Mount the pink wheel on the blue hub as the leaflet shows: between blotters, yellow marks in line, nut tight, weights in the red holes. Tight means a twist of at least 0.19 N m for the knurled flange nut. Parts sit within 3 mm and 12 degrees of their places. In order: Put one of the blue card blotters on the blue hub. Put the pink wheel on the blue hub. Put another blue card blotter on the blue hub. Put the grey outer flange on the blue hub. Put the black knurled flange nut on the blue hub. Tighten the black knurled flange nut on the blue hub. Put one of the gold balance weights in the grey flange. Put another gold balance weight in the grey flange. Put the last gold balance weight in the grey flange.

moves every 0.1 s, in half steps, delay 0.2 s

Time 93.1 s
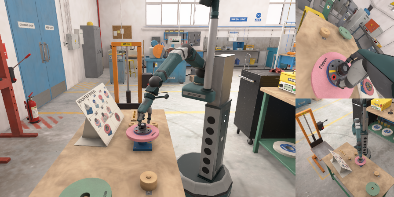C518 R495613482500600501436501423037t515513624i516587625m506543574e562522567

Ri499489500
Ri500487499
Ri500487499
Ri500486499
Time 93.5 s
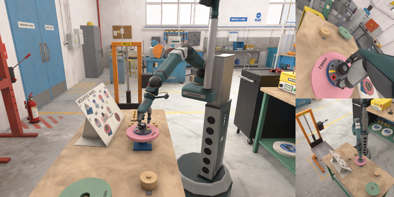C518 R495613482500600501436500423037t515513624i515586626m506543574e562522567

Ri500485499
Ri501485499
Ri501484499
Ri501483499
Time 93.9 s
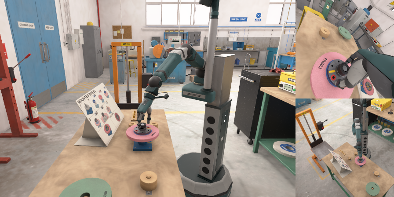C518 R495613481500600500436500423037t515513624i514585625m506543574e562522567

R503498508500500500500i501482498
Ri501481498
hold
R503500508i501480498
R497500501i502480498
R493502495i502480498
R492502494i502481497
R493502497502498501500
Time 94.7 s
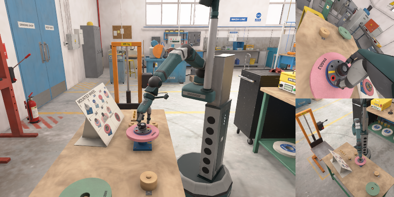C518 R494613480500600500436500423034t515513624i515580625m506543574e562524566

R498500499506488507500i501489498
R504500502509476515500i500492499
R507500503515460526500i500495499
R510500502519448536500i500496500
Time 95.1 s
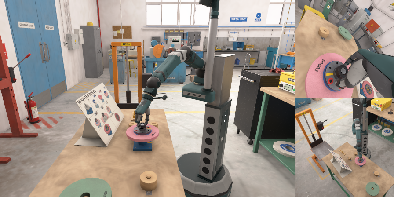C518 R492613479498600502438501421030t515513624i516572624m506543574e561526565

R513502501520438545500i500498500
R514504502517438553500i501499500
R514504504511446550500i501500500
R513504505507458544500i501501500
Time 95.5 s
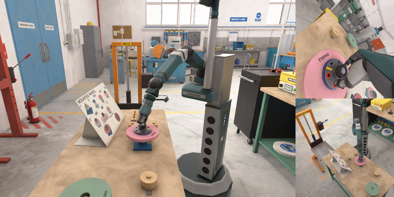C518 R492613479473596509469500405030t515513624i515573625m506543574e563524565

R509502504504472532500i500501500
R506502502502484520500i500502500
R504500502500492511500i500502500
R502500501i500503500
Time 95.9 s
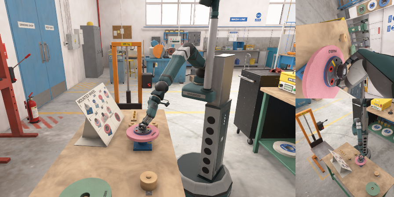C518 R493614480443582501499500400032t515513624i516575625m506543574e566519566

Ri500503500
hold
Rt500506500i499495500
Ri499495500
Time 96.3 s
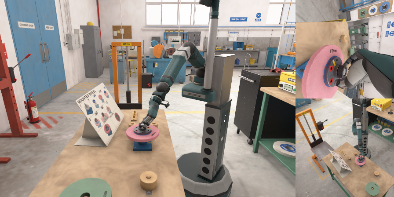C518 R493614479439579499503500400033t515513624i515579625m506543574e566519566

Ri500495500
Rt500505500i500499500
Rt500504500i500501500
Rt500504500
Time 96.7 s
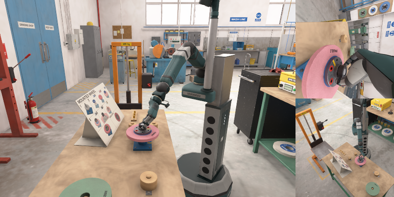C518 R493614479439579499503500400025t515519625i515575625m506543574e566519566

Rt501505499i501494499
Rt501517496i502481496m500500497
Rt503528491i504471492
Rt503531489i504469490m500500497
R500500500500502496500t503532489i505469490m500500497
R498498499500512485500m500500497
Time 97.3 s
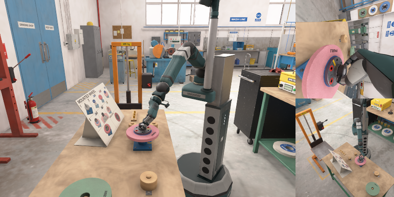C518 R493614480439579499503500400020t516523624i515573625m507544571e566519566

R494498498497524471500m500500497
R494498498495538456500m500500497
R492498499491548449500
R491498501488556447500t505532489m500500497
